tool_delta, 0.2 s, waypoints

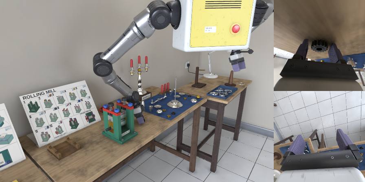R 708 304 1319, 26 93 -27, -73 0 -68, 94. L 14 605 1171, 31 95 1, -3 0 100, 62. Base. Camera 625, -1 32 95, 100 2 0

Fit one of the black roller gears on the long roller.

R500500500 L501500500500500500460 B500500500
